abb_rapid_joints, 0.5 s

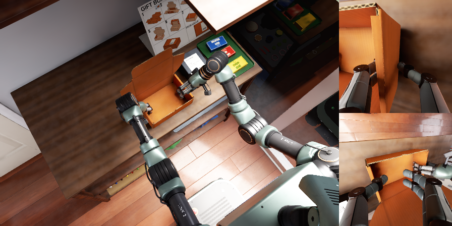R joints 43 -5 81 27 -111 -72, 624 -83 1004, 13 50 -86, 0 86 50, 32, tips 0 -26 146, 12 24 146, -12 24 146. L joints 57 -7 38 10 -94 -83, 677 113 894, 1 -24 -97, -1 97 -24, 10, tips 0 12 143, 12 -15 145, -12 -14 146. Torso joints 719. Base. Camera 255 255 2089, 28 -20 -94, -56 -83 1
T_ROB_R: MoveAbsJ [43.2,-5.4,80.8,27.3,-111.0,-71.8], vmax, fine, tool0;
T_ROB_R: g_MoveTo 32.4;
T_ROB_R: Set_thumb [0.0,-25.5,145.8];
T_ROB_R: Set_index [11.5,24.1,146.3];
T_ROB_R: Set_middle [-11.5,23.9,146.4];
T_ROB_L: MoveAbsJ [57.4,-6.6,38.3,10.5,-93.7,-83.3], vmax, fine, tool0;
T_ROB_L: g_MoveTo 9.9;
T_ROB_L: Set_thumb [0.0,12.4,143.2];
T_ROB_L: Set_index [11.5,-15.0,144.9];
T_ROB_L: Set_middle [-11.5,-14.3,145.6];
Set_torso [718.5];
Set_base [0.0,0.0,0.0];

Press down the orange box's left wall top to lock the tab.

T_ROB_R: MoveAbsJ [43.2,-5.4,80.7,27.3,-111.0,-71.8], vmax, fine, tool0;
T_ROB_R: Set_thumb [0.0,-25.8,145.5];
T_ROB_R: Set_index [11.5,24.5,146.8];
T_ROB_L: MoveAbsJ [55.8,-9.1,53.3,3.3,-107.9,-80.5], vmax, fine, tool0;
T_ROB_L: g_MoveTo 31.1;
T_ROB_L: Set_thumb [0.0,23.8,145.1];
T_ROB_L: Set_index [11.5,-23.7,146.4];
T_ROB_L: Set_middle [-11.5,-23.2,146.1];
Set_base [0.0,0.1,0.0];
